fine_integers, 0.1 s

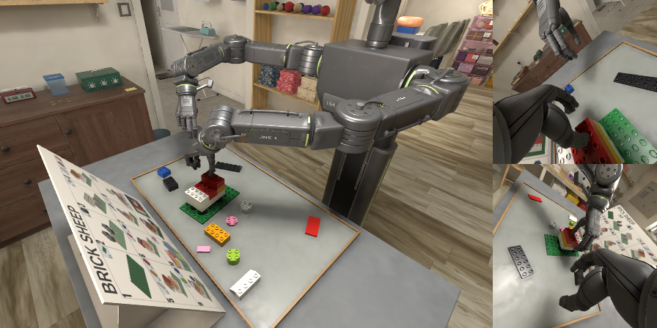R 538 -296 139, 0 -1 -100, 54 84 0, 44, tips 13 11 105, 20 68 105, 5 68 105, -8 34 56, -18 33 50. L 595 -143 100, 0 2 -100, -22 98 2, 47, tips 11 -11 104, 20 -70 106, 5 -70 105, -8 -34 56, -18 -33 50. Base. Camera 864 376 535, -52 -62 -59, -78 63 1
53754,-29622,13860,8738,30126,-63,4381,1268,1124,10468,2008,6775,10536,526,6755,10523,-825,3400,5584,-1824,3294,5033,59492,-14267,9988,-3475,31216,371,4663,1115,-1089,10399,1967,-7009,10556,529,-7017,10492,-809,-3408,5562,-1796,-3300,5036,0,0,0

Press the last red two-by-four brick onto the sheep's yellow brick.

53984,-29600,13825,8743,30128,-77,4405,1284,1064,10430,2006,6707,10536,526,6663,10476,-827,3407,5612,-1794,3224,4980,59770,-13642,11226,-3488,31227,24,5496,1453,-230,10552,1964,-7029,10556,525,-7035,10494,-769,-3406,5517,-1778,-3303,5065,-9,-11,0
